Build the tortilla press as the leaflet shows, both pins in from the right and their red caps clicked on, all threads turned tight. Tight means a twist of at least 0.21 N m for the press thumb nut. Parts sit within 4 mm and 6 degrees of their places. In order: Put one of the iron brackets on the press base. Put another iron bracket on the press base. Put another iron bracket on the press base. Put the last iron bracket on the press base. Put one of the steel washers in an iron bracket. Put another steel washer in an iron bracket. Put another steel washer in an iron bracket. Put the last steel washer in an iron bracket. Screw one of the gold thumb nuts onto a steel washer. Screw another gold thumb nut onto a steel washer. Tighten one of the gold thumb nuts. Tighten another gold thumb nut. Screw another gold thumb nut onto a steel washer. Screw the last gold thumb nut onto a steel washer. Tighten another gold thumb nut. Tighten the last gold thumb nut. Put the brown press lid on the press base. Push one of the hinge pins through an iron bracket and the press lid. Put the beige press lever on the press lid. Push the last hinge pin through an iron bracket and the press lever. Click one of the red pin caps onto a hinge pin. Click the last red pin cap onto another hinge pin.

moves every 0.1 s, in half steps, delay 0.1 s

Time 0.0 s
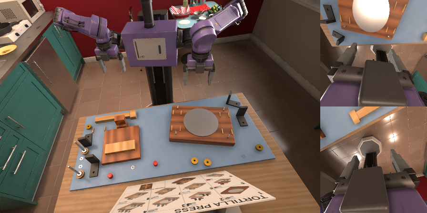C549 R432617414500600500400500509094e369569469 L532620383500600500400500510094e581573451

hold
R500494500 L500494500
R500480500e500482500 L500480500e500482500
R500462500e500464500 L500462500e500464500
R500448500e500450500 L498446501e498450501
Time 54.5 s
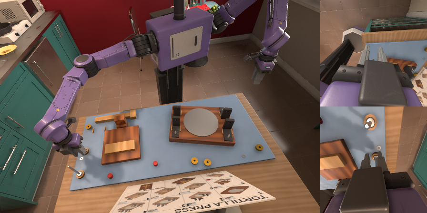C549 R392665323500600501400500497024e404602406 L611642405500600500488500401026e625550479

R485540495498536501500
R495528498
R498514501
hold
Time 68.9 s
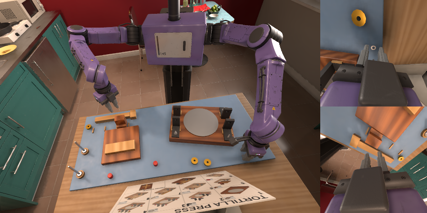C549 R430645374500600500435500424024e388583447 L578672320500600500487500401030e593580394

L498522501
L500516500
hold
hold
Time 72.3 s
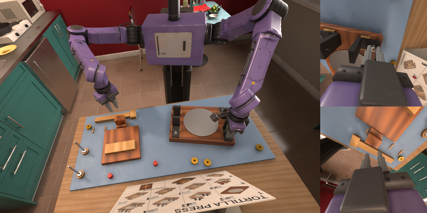C549 R430645374500600500435500424024e388584447 L564659339501600500488500401014e593561404

L500508500
L500510500
L500510500
L500510500
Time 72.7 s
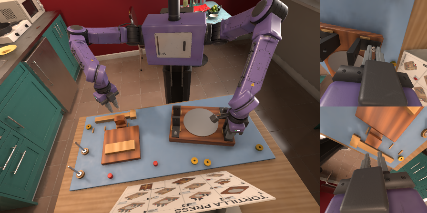C549 R430645374500600500435500424024e388584447 L564661339501600500488500401014e593561404

L500510500
L500512500
L500510500
hold
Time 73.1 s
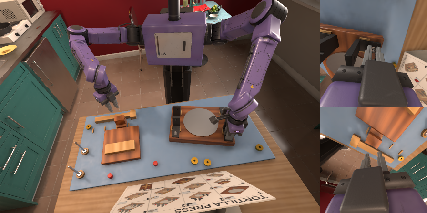C549 R430645374500600500435500424024e388584447 L564663339501600500488500401014e592562403

hold
hold
L500500500500500500510
hold
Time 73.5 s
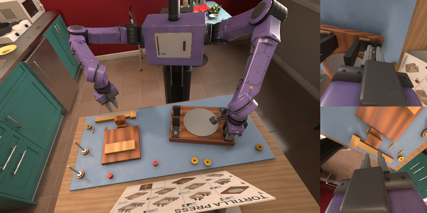C549 R430645374500600500435500424024e388584447 L564664339501600500488500401024e592562403

hold
hold
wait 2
L501472502
L500440500
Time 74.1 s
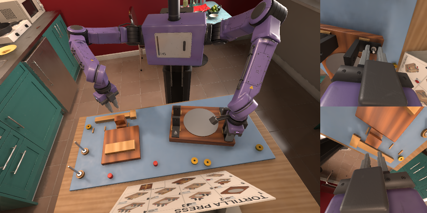C549 R430645374500600500435500424024e388584447 L564663339501600500488500401024e592562403

L498406501e510464532
L499394503e511462534
L501402502e510468531
L502424499
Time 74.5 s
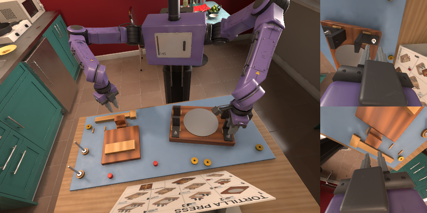C549 R430645374500600500435500424024e388583447 L564644339501600499488499401024e594555409

L500456500
hold
hold
hold
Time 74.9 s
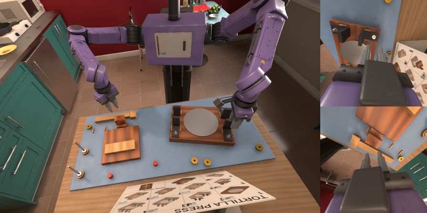C549 R430645374500600500435500424024e388583447 L564639339501600500488500401024e594553411

B500500501
B500500511
B500500528
R504500499 L504500500 B500500544
B500500548
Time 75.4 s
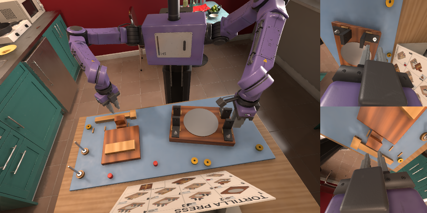C549 R435645370501600500439500421024e391583438 L570639342501600500493500400024e599553417

B500500540
B500500522
R494500502 L494498500
hold
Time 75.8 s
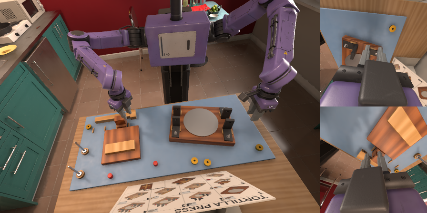C549 R448645363500600500447500415024e395583428 L586639348500600500503500400024e605553424

hold
R500500500
hold
hold
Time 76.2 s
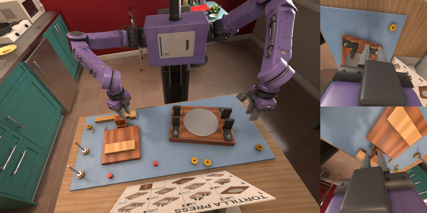C549 R447645363500600500446500416024e395583429 L585639348501600500503500400024e604553423

hold
hold
hold
hold
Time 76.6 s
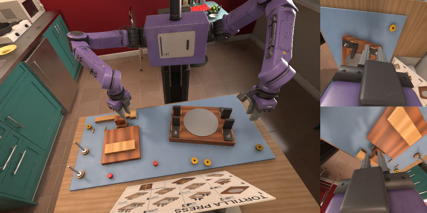C549 R447645363500600500446500416024e395583429 L584639348501600500503500400024e604553423

R521504488495478504520 L513518484500514500520
R543510473491452510500 L523538465500528500500
R571516456488426513500 L538562443500544500500
R589520442485414516500 L547578428501552502500
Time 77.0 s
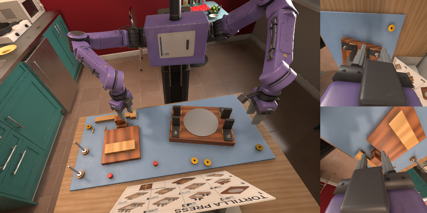C549 R451646360497600496464495407044e400582423 L587643344501600500491500400044e605559418

R602520435483406517500 L553586426501558502500
R606520436481404518500 L549584432500556500500
R609518437481404518500 L533572451498548501500
R611520436481404518500 L517556472498536501500e503558475
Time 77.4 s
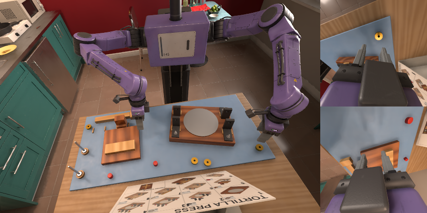C549 R468650350492598484516486402044e411580414 L595656332500600501461501408044e606572410

R614518433481404518500 L508538488498522501500
R614520435480402516500 L505526496
R614520435482402515500
R611520436482404515500
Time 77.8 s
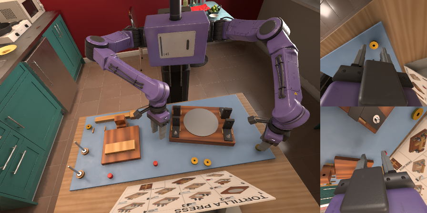C549 R491654336496595468577482439044e431583403 L598666328500600501446500416044e606581406

R607520438480404516500
R604522441480404516500
R595524446480404516500
R585524453482406515500 L500500500
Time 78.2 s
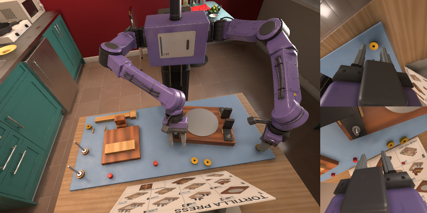C549 R511659325509591459599489498044e445590398 L598666328500600500446500416044e606580406

R559522464484420515500
R538520475486438509500
R517518483491464505500
R508516488
